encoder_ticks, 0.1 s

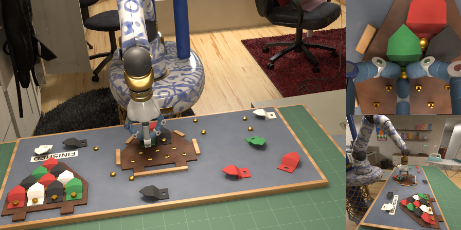R joints 10 29 6 111 -5 46 -60, 464 -32 33, -10 0 -99, 50 86 -5, 9, tips 0 -12 131, 11 6 132, -11 6 132. Torso joints 528. Base. Camera 1541 -43 707, -87 7 -49, 12 99 -8
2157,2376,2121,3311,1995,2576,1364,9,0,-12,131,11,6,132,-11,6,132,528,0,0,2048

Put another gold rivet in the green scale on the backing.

2156,2383,2120,3313,1994,2566,1365,0,0,-3,124,-3,-2,120,3,-2,120,528,0,0,2048
